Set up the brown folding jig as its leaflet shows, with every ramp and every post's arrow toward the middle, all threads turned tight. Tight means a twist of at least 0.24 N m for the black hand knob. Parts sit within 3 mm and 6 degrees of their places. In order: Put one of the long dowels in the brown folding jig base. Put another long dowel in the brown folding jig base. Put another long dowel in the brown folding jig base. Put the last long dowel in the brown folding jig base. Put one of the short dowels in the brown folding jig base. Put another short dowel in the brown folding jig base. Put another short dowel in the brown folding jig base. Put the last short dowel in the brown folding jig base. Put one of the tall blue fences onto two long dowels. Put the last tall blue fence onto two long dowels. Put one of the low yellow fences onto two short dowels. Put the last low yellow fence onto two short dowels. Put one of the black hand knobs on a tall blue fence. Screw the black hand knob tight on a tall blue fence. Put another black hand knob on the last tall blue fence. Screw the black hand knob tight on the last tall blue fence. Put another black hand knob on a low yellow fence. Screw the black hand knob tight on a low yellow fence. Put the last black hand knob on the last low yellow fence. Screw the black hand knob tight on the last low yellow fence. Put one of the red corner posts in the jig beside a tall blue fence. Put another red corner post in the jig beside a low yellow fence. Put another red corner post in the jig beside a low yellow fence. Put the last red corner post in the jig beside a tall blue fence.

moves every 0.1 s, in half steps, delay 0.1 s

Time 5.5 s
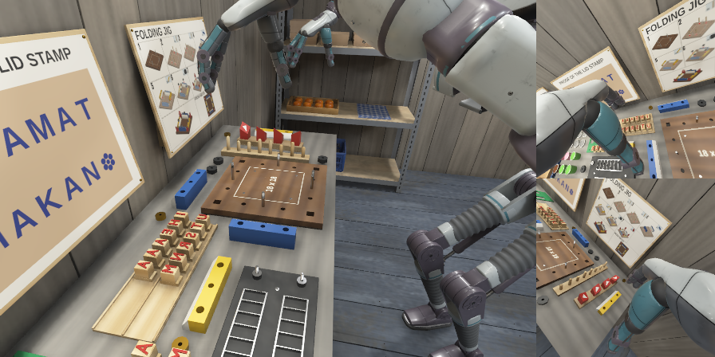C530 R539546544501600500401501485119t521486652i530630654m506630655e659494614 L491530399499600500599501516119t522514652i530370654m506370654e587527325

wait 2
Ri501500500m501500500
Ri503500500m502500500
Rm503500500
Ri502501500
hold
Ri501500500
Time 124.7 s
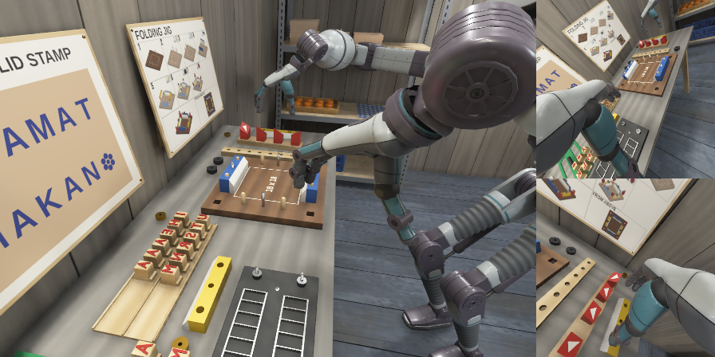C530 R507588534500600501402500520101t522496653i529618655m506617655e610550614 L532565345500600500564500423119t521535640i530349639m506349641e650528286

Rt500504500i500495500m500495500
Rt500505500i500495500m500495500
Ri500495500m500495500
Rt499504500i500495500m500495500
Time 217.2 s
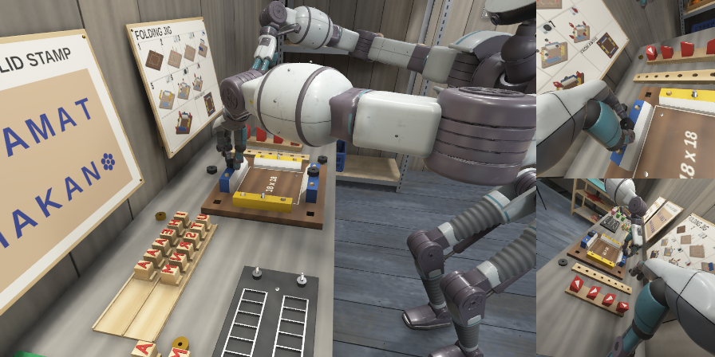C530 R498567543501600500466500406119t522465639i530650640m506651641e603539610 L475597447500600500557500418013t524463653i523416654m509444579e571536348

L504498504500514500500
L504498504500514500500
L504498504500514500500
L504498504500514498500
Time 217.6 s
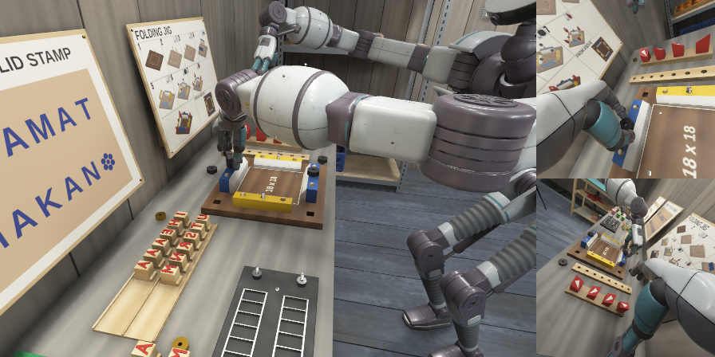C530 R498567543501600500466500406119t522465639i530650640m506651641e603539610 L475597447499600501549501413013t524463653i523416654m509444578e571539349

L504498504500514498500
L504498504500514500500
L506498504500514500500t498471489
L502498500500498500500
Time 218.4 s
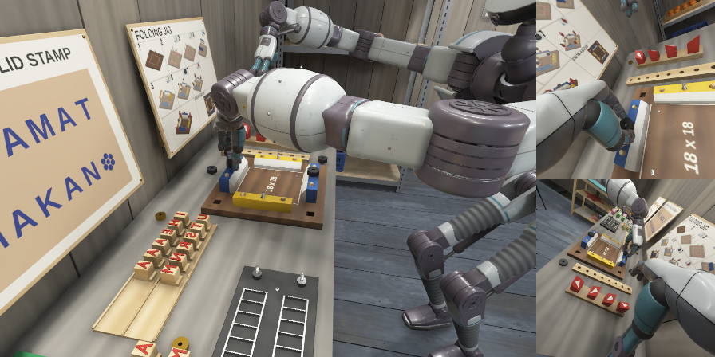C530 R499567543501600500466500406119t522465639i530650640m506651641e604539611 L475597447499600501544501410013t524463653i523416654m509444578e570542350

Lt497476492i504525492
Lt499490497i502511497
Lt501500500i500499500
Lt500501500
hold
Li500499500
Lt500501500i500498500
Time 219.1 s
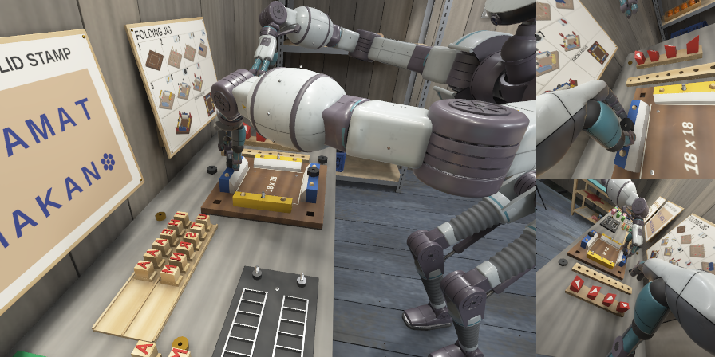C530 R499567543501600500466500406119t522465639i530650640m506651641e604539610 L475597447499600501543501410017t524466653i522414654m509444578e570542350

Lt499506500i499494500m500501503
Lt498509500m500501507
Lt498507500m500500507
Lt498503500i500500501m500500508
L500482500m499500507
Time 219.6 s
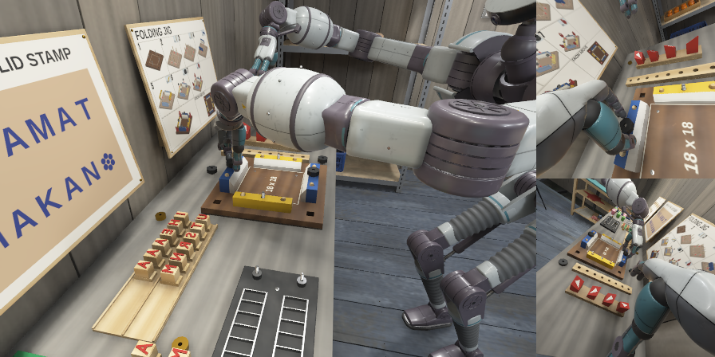C530 R499567543501600500466500406119t522465639i530650640m506651641e604539610 L475597447499600501543501410027t523474653i522408654m509445585e570542350

L500460500i500502500m499501506
L500434502500502502500m500500503e500466502
L500416506498506506500e500454506
L500412522496510510500e496452518
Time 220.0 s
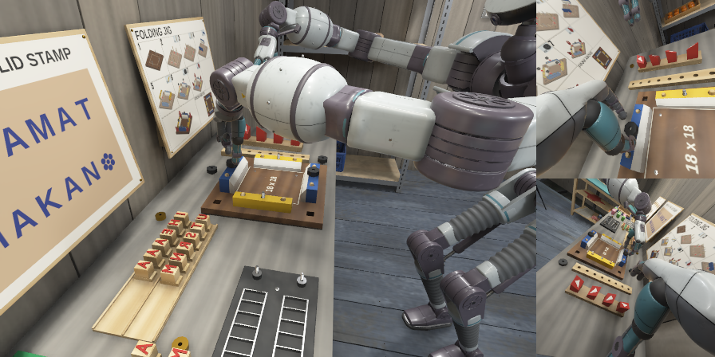C530 R499567543501600500466500406119t522465639i530650640m506651641e603539610 L475589447499600501543501410026t522475653i522410655m508446592e570538350

L498420542496514512500e492458530
L490468558496516512500e482482546
L476524562496514512500
L464564552496514514500
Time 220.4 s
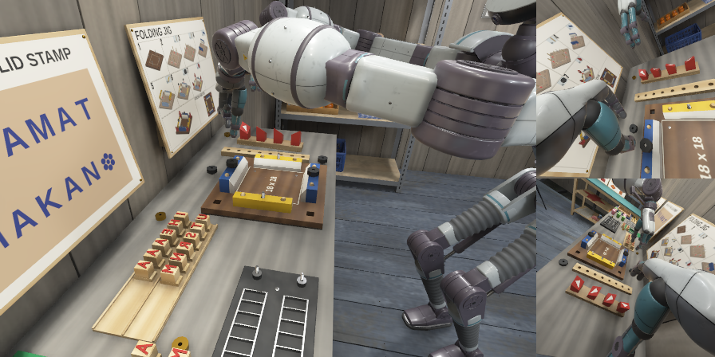C530 R499567543501600500466500406119t522465639i530650640m506651641e604539610 L474574455490600499533502406027t522475653i522410655m509446592e568530356

L458584534494516514500
L458586520494516514500e484548540
L460584514496512514500e486544536
L464574510496508512500e490542530
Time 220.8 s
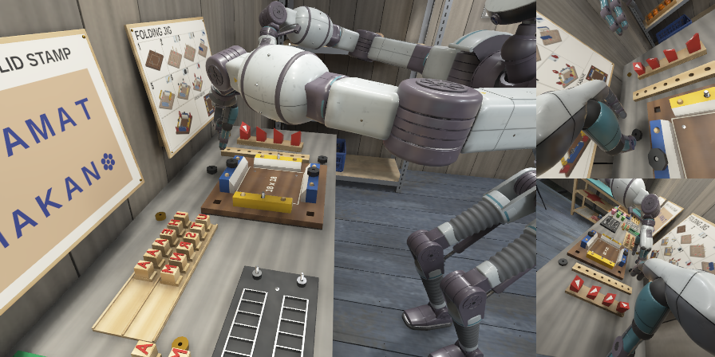C530 R498567543501600500466500406119t522465639i530650640m506651641e603539610 L465589464480598496522501402026t522475653i522410655m509446592e563539367

L470560508498508508500e492536530
L478548504498504504500
L484530502498502504500
L494518500
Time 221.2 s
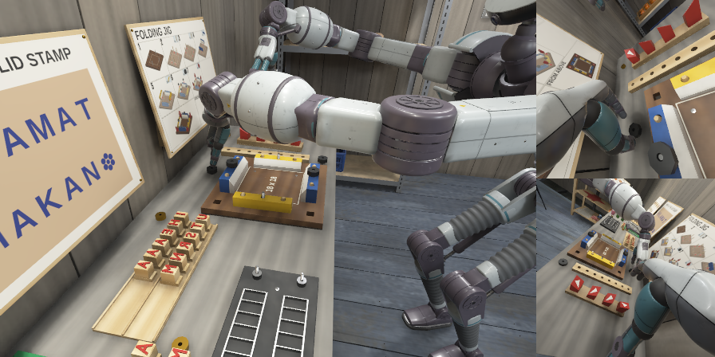C530 R499567543501600500466500406119t522465639i530650640m506651641e604539610 L458603466475597496517500401026t522475653i522410655m509446592e562547374

L498506500
hold
hold
hold
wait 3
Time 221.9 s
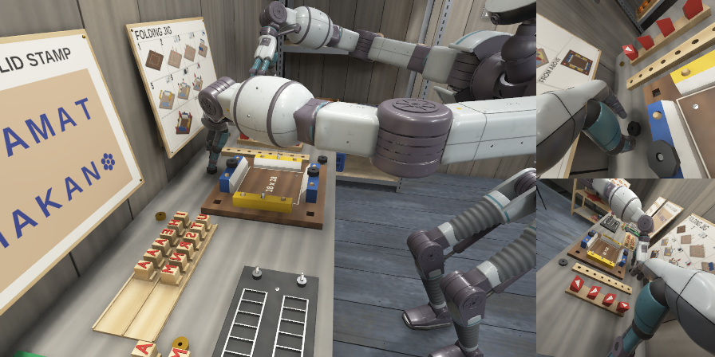C530 R499567543501600500466500406119t522465639i530650640m506651641e604539610 L457605466474596495516499401026t522475653i522410655m509446592e561549375

hold
L500500498
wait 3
L498516500502498500500
L496532500
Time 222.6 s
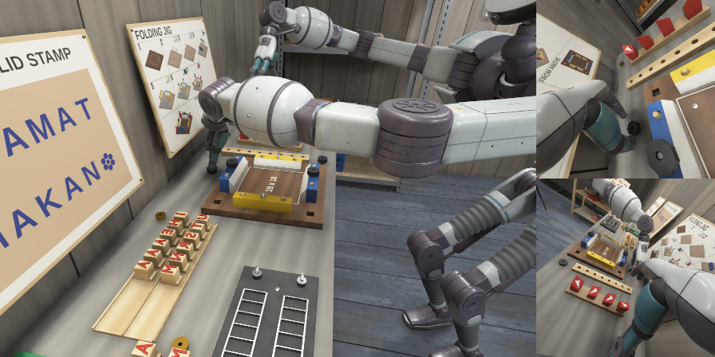C530 R499567543501600500466500406119t522465639i530650640m506651641e604539610 L457605465474596495516499401026t522475653i522410655m509446592e562549375

L498534498
L500524500
L500512500500498500500
hold
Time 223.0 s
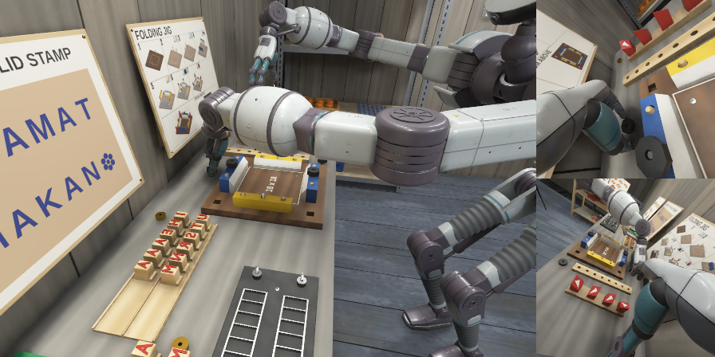C530 R498567543501600500466500406119t522465639i530650640m506651641e604539610 L457611465474596496517500401026t522475653i522410655m509446592e562553375

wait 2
L500500500t500499500i500501500
Lt500495500i501505500
hold
Lt500496500i501504500
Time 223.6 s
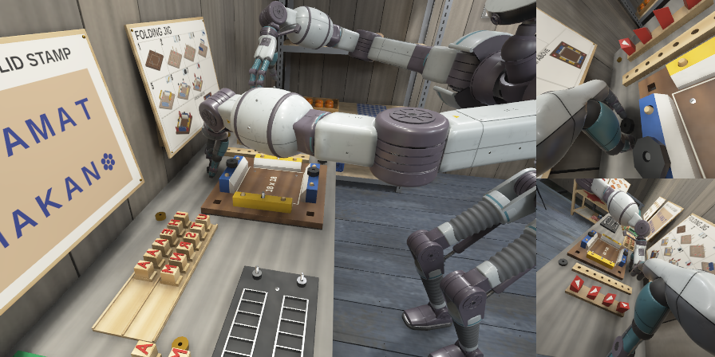C530 R499567543501600500466500406119t522465639i530650640m506651641e604539610 L457612465474596495518500402024t522473653i522411655m509446592e562553375

Lt500497500i500504500
Lt500497500i500504500
Lt500496500i500504500
Lt500496500i500501500
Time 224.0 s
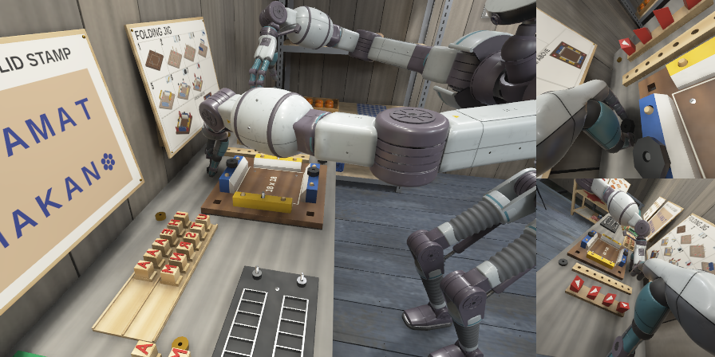C530 R499567543501600500466500406119t522465639i530650640m506651641e604539610 L457612465474596495518500402017t522469653i523417655m509446592e562553375

Lt500499500i500502500
Lt500496499i501506499m500500498
Lt500492498i501510498m500501496
hold
L500496500t500490498i501510498m500500496
L502478500t501490498m500500496
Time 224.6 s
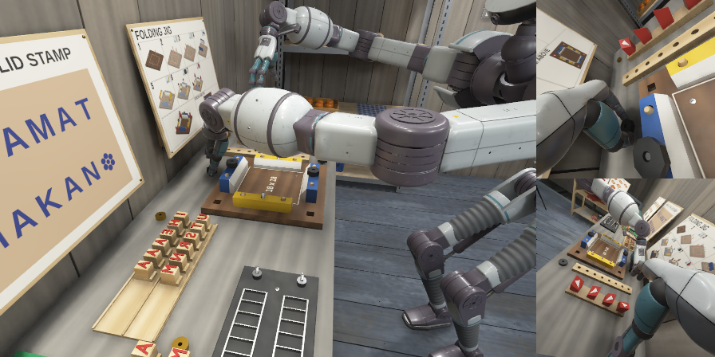C530 R499567543501600500466500406119t522465639i530650640m506651641e604539610 L457612465474596495518500402014t521467653i523419655m509446589e562553375

L506454500500496500500m500500496e500468490
L518432502500490500500m500500496e504448476
L536424504500488500500e510438460
L560434506500484500500m500500496e516438446
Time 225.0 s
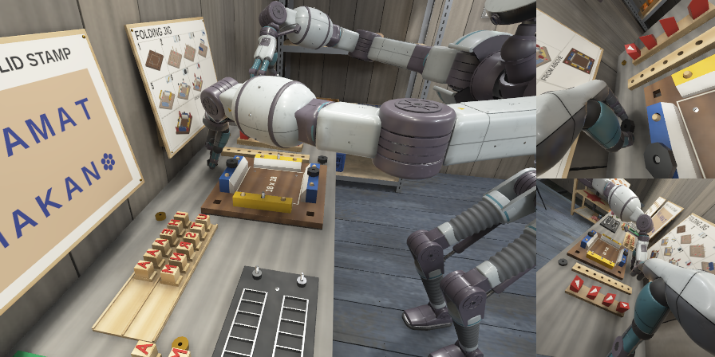C530 R498567543501600500466500406119t522465639i530650640m506651641e604539610 L458603466474596494521500402014t521467653i523419655m509446584e562546372

L578452508500480500500e520438442
L588472510502478500500e522438446
L594486512502478498500m500499498e524444452
L596492512500480498500e522450462
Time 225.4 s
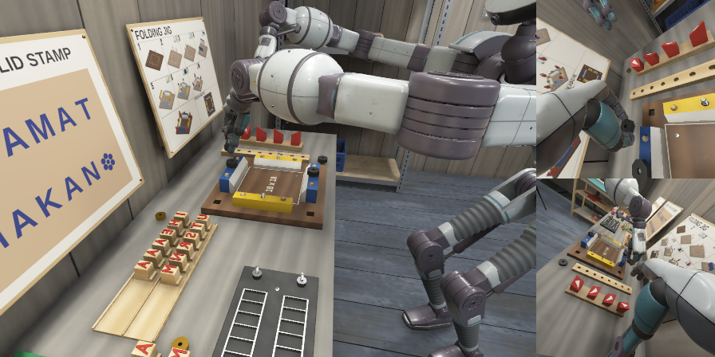C530 R499567543501600500466500406119t522465639i530650640m506651641e604539610 L474592467474596491535501406014t521467653i523419655m509446580e566532360

L594492512500480498500e522450468
L592496510500480498500e518456478
L586496510500482498500e514468484
L574504508500488498500e510484486
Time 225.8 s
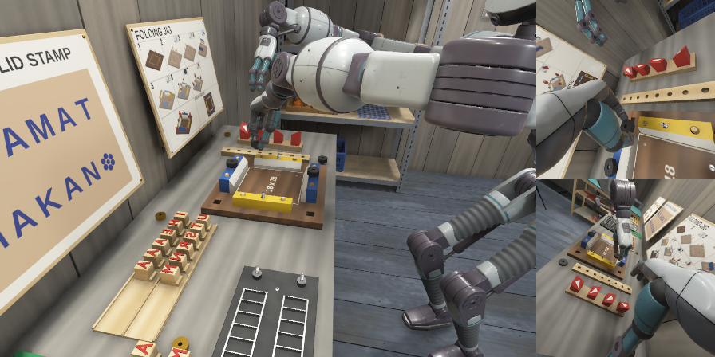C530 R499567543501600500466500406119t522465639i530650640m506651641e603539610 L495591469476596488549501413014t521467653i523419655m509445579e571521353

L558508506500492498500e508490488
L538516504500494498500e502496498
L520518504
L508510502
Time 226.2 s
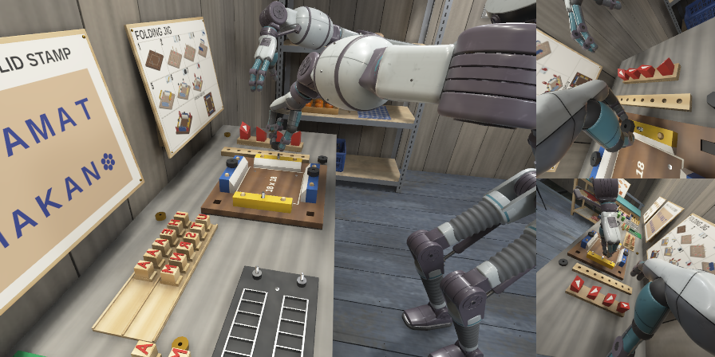C530 R499567543501600500466500406119t522465639i530650640m506651641e603539610 L509593470478597486556501417014t521467653i523419655m509445579e573519350

hold
hold
hold
hold
hold
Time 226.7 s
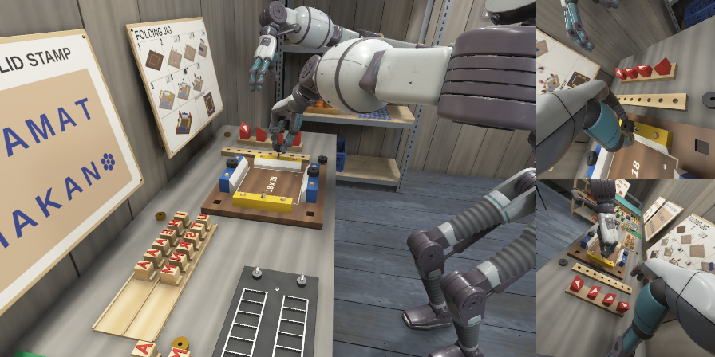C530 R499567543501600500466500406119t522465639i530650640m506651641e604539610 L510594471478597486556500417014t521467653i523419655m509445579e573520350

hold
L500502502
L500506502
L500510502
L500510502
L500508502
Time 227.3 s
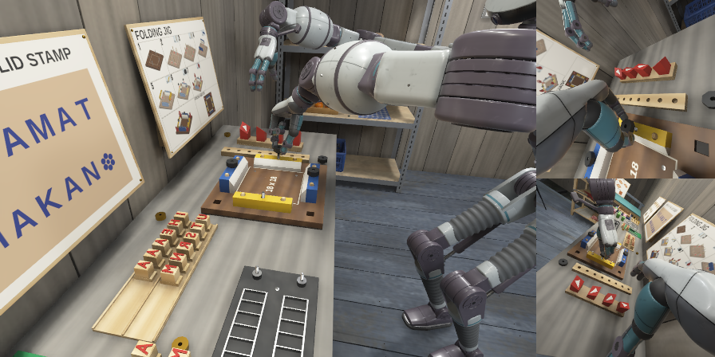C530 R499567543501600500466500406119t522465639i530650640m506651641e604539610 L510595471478597486556500417014t521467653i523419655m509445579e572520350

L500508500
L500510500t502490498m500499500
L500510500
L500508500
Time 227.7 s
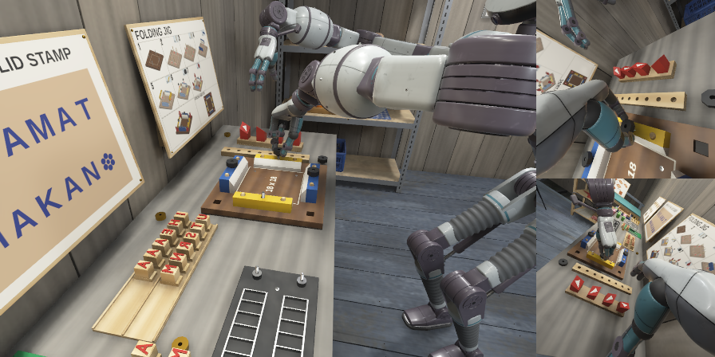C530 R499567543501600500466500406119t522465639i530650640m506651641e604539610 L510598471478597486556500417015t522467653i523419655m509444579e572522351

L500508500
L500508500
hold
L500500500
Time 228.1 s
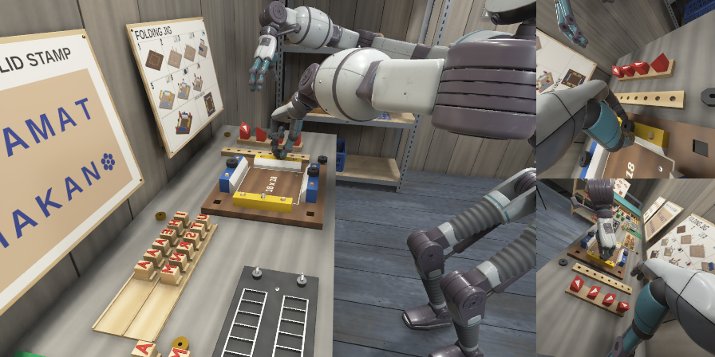C530 R499567543501600500466500406119t522465639i530650640m506651641e604539610 L510599471478597486556501417015t522467653i523419655m509444579e572523351

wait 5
Lt501492498i501507498
Lt500497499i500503499
Lt500501500i500499500
hold
Lt500501500i500499500
Lt500501500i500499500
Lt500503500i499498500
Lt500506500i499493500m500501503
Lt500506500i499493500m500502508
Lt500503500m500502509
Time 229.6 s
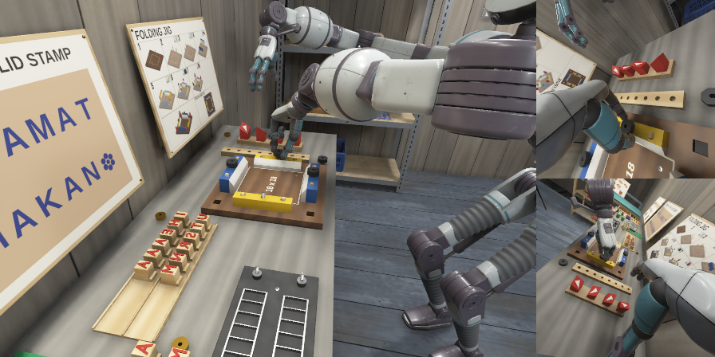C530 R499567543501600500466500406119t522465639i530650640m506651641e604539610 L509599471478597486556500417022t522472653i522414655m509444579e572523351

Lm500500509
hold
L500500500502500498500
L498500498508500488500m499500502
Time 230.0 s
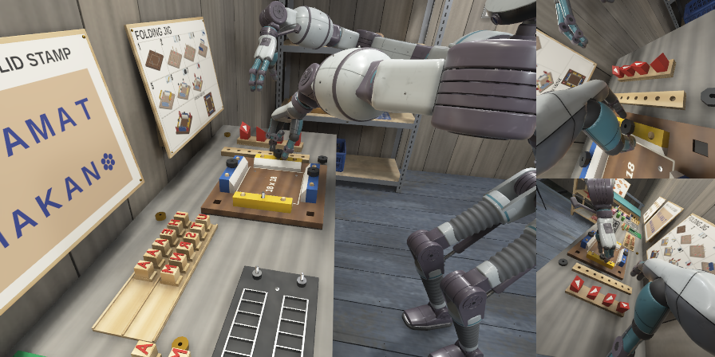C530 R499567543501600500466500406119t522465639i530650640m506651641e604539610 L509599471478597486556500417027t521475653i522409655m509446591e572523351

L496500494514500478500
L494500492518500472500m500500501
L496500492518500472500
L516500492512500482500e508516480
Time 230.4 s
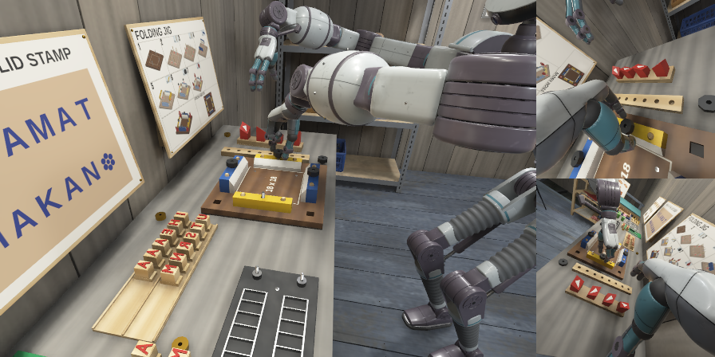C530 R499567543501600500466500406119t522465639i530650640m506651641e604539611 L509599471492600495556500417027t521475653i522409655m508446592e572527348

L538500488e514500474
L544498484e516490474
L540500480i501504499
L530500470i501507499
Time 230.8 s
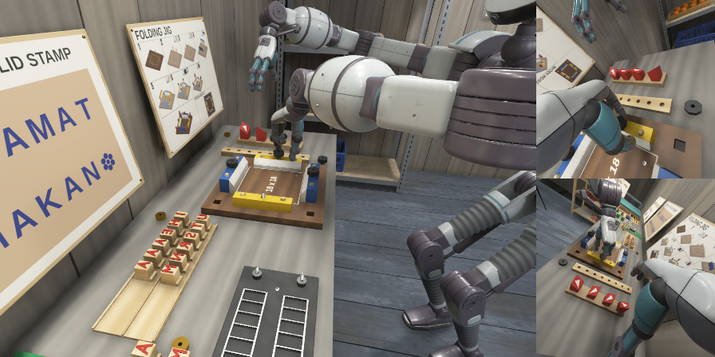C530 R499567543501600500466500406119t522465639i530650640m506651641e604539611 L516599469500600500555500417029t521475653i521404655m509446592e575529343

L522502460i501507499
L502502452i500506499
L484502454500500498500i500501500
L464500468i499498500e506506490
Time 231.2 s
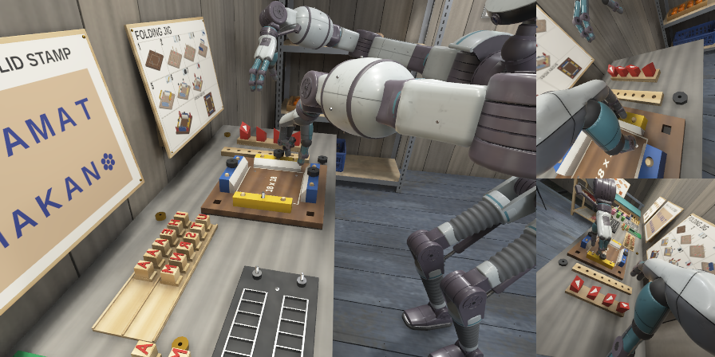C530 R499567543501600500466500406119t522465639i530650640m506651641e604539610 L520599461499600500556501417026t521475653i523412654m509446592e579529335

L452500486e494504508
L456500510e482504526
L468502530e476504536
L480500540e476500538
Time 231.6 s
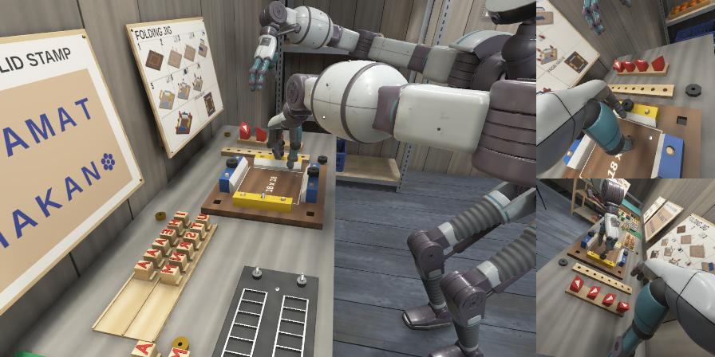C530 R499567543501600500466500406119t522465639i530650640m506651641e604539610 L511599457500600500555500417025t521475653i522413654m509446592e579530336

L494502546i499494501e480496534
L508502542e484492530
L524500540i500497501
L534500526
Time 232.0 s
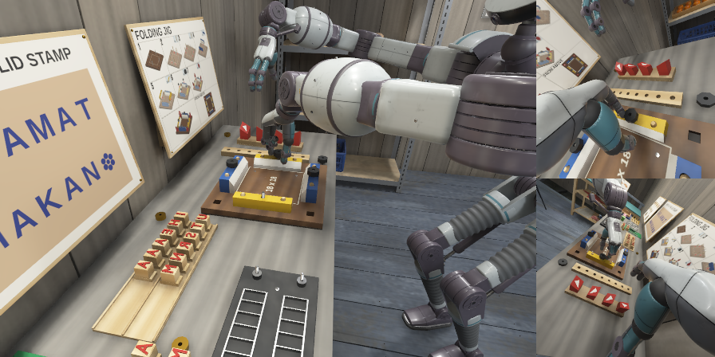C530 R498567543501600500466500406119t522465639i530650640m506651641e604539610 L508599465500600500556500417028t522475653i521407655m509446593e575530343

L538500512i501503500
L536500496i501505499
L536500484i500507499
L532500472i500507499
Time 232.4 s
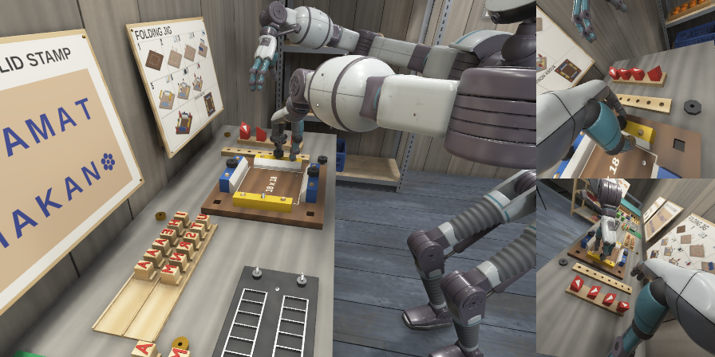C530 R499567543501600500466500406119t522465639i530650640m506651641e604539611 L516599469500600500556500417029t521475653i522405655m509446593e575529343

L524500460i500508499e524496462
L504500452i500507499e524494464
L484500454i500502500
L464502468i500498500
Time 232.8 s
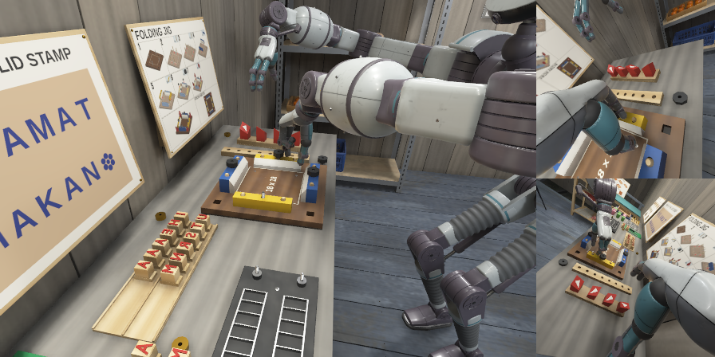C530 R499567543501600500466500406119t522465639i530650640m506651641e604539611 L520599461500600500555500417025t521475653i522412654m509446592e579528335

L454502486
L456502510
L468500530
L482500538e478494536
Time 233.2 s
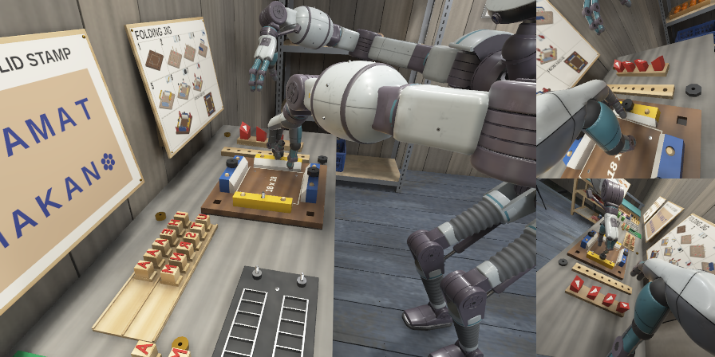C530 R499567543501600500466500406119t522465639i530650640m506651641e604539611 L511599458500600500555500417025t521475653i522412654m509446592e579531336

L494502544i499495501e480492534
L508500544i499494501e484496528
L524500542i499496501e488496522
L534498528e496490510
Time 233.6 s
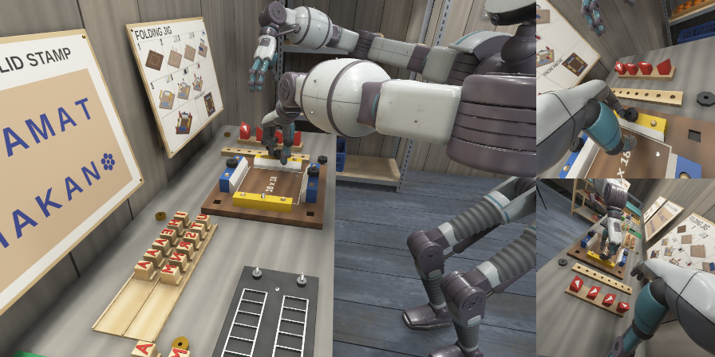C530 R498567543501600500466500406119t522465639i530650640m506651641e603539610 L508599465500600500556500417028t522475653i521407655m509446593e575530343

L540500512e504488496
L538500496i501505500e510494484
L534500484i501505500e514498476
L530502472i501508499e520494468
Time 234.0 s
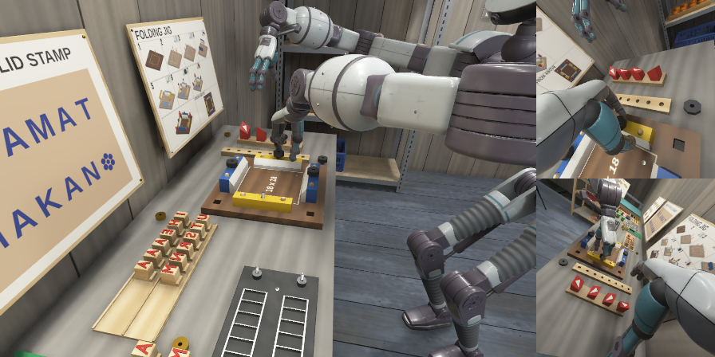C530 R499567544501600500466500406119t522465639i530650640m506651641e604539611 L516599469500600500556500417029t522475653i521404655m509446593e575528343

L524500460i500508499e524496462
L506500454i500507499
L484502454i500503499
L462500468i500499500
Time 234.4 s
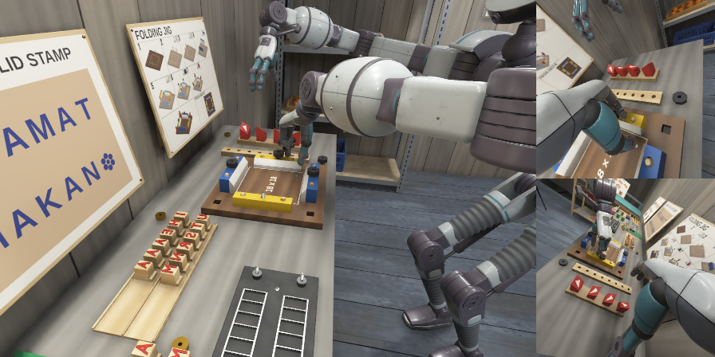C530 R499567543501600500466500406119t522465639i530650640m506651641e604539611 L520599461500600500555500417025t521475653i522412655m509446592e579528336

L452500486i500497500
L458502510
L468502530e478498534
L480500538i499497501e476492540
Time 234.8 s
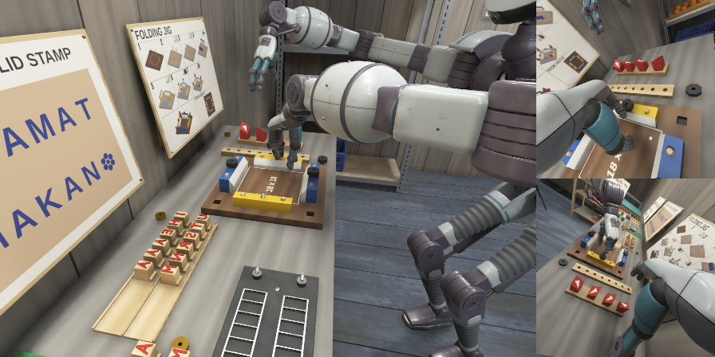C530 R499567543501600500466500406119t522465639i530650640m506651641e604539610 L511599458500600500555500417025t521475653i523413654m509446593e579531336

L494500544i499494501
L510500542
L524500540i500497500
L534500526
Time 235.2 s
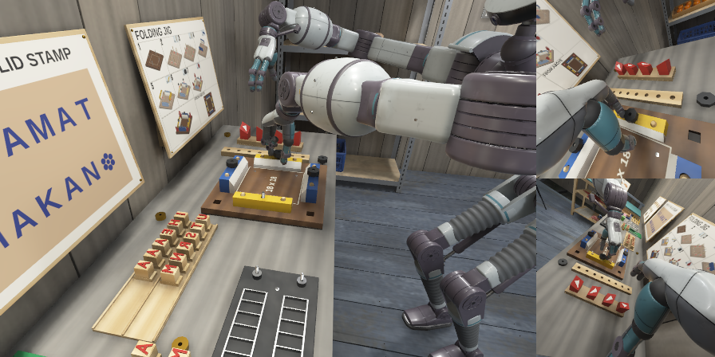C530 R498567543501600500466500406119t522465639i530650640m506651641e603539610 L508599465500600500556500417028t522475653i521406655m509446593e575529343

L538500514i501503500
L538500498i501505500e510486486
L536500484i501506500
L532500470i500507499
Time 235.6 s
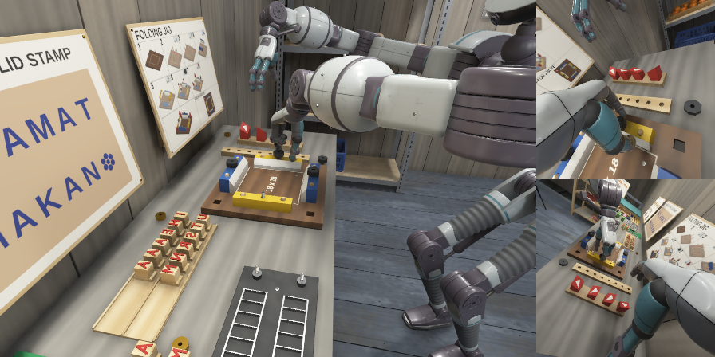C530 R499567543501600500466500406119t522465639i530650640m506651641e604539611 L516599469500600500556500417029t522475653i522405655m509446593e575528343

L524502460
L504500454i500506499
L484500454i500502500
L466502468i500499500e508506486
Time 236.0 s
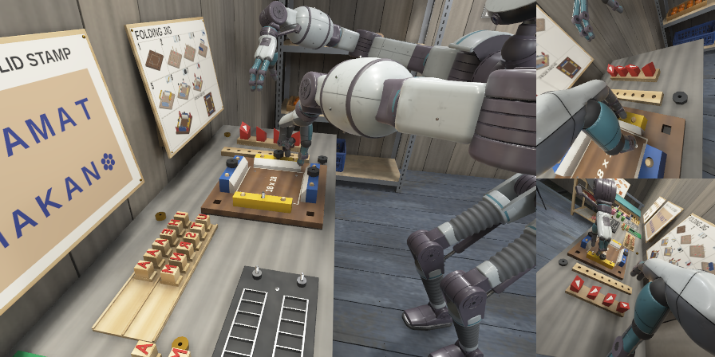C530 R499567543501600500466500406119t522465639i530650640m506651641e604539610 L520599461500600500555500417025t521475653i522412654m509446592e579528336

L454502486i500498500e494504508
L456500510e484500524
L466500530
L482502538i499496501
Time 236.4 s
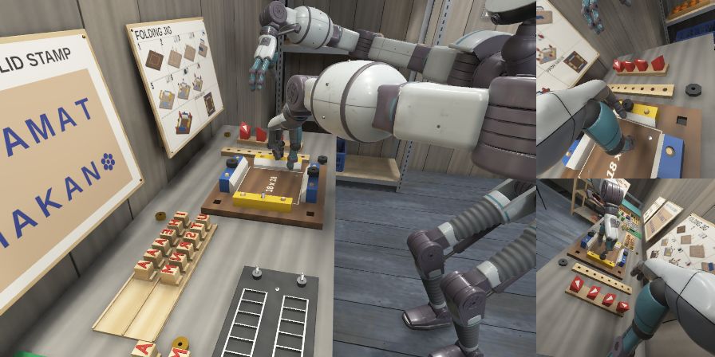C530 R499567543501600500466500406119t522465639i530650640m506651641e604539610 L511599458500600500555500417025t521475653i523413654m509446592e579529336

L494502542
L510502544i499494501
L524500542
L534500526
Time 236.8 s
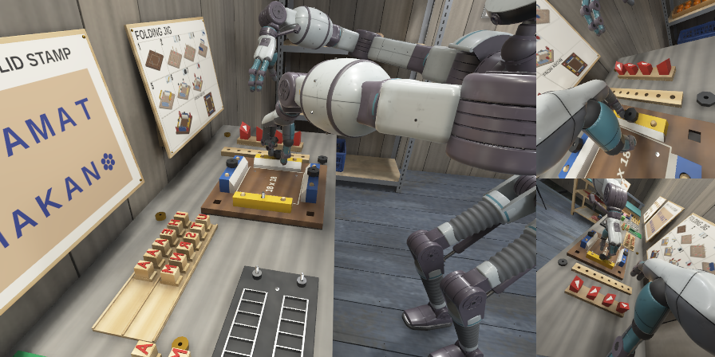C530 R498567543501600500466500406119t522465639i530650640m506651641e603539610 L508600465500600500556500417028t522475653i521407655m509446593e574530343

L536500512i501503500e502488500
L524500502i501504500
L510500500i501505499
Li500507499
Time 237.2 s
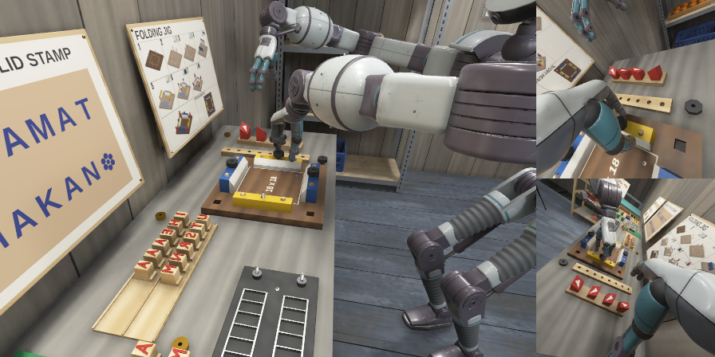C530 R499567543501600500466500406119t522465639i530650640m506651641e604539611 L515599469500600500556500417029t522475653i522405655m509446593e574528344

Li500507499
Li500507499
L504500496i501508499
L516500490
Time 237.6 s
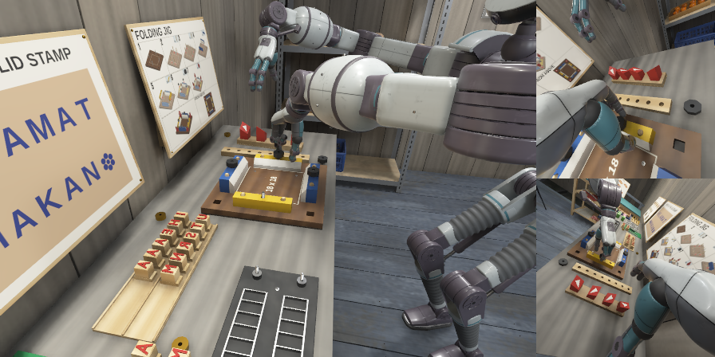C530 R499567543501600500466500406119t522465639i530650640m506651641e604539611 L515600469500600500555500417028t521475653i522406655m509446593e574528344

L528500480i501508499
L530500466i500509499
L520498456
L500500454e522498466
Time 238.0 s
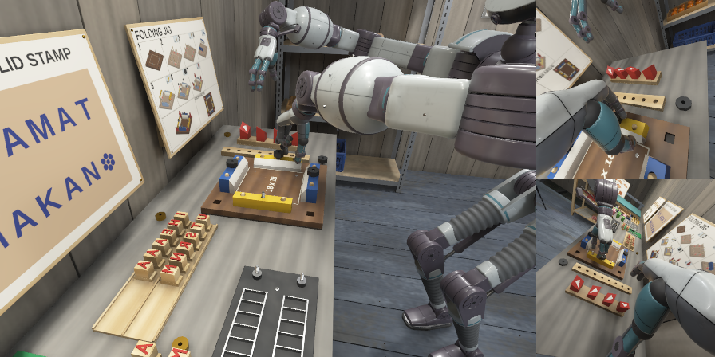C530 R499567543501600500466500406119t522465639i530650640m506651641e604539611 L520600466500600500555500417025t521475653i523413654m509446593e577528339

L480502458i499497501e516500476
L460500472i499495501e504508492
L454500490e492508510
L460502514i500497500e482504526
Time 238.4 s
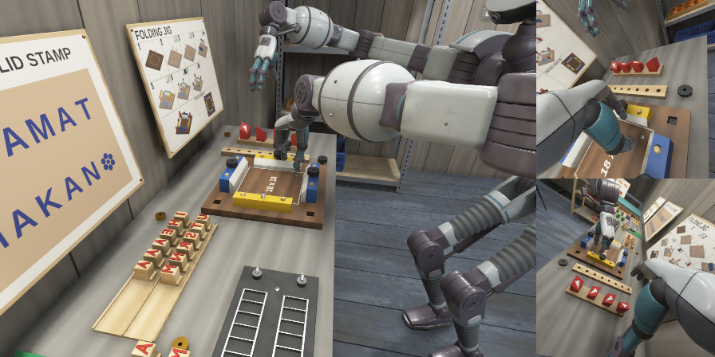C530 R499567543501600500466500406119t522465639i530650640m506651641e604539610 L516599457500600500556500417025t522475653i522412655m509446593e580528334

L468500532
L482500542
L496500544i499494500
L512500544
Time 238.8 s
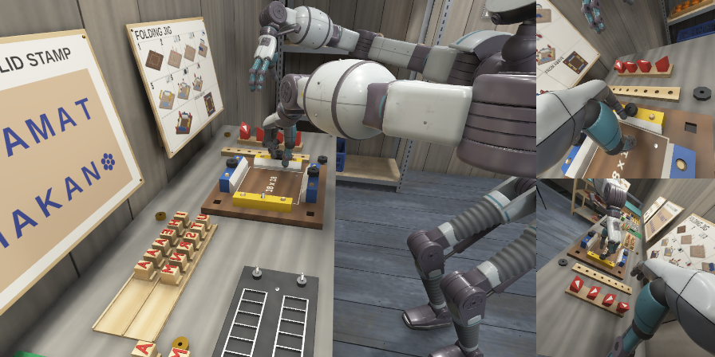C530 R498567543501600500466500406119t522465639i530650640m506651641e603539610 L508600461500600500556500417025t522474653i522413654m509446593e576529340

L528500538i500497500
L536500524i500501500e498490506
L538500510i501503500e504488496
L536500494i501505500e510488486
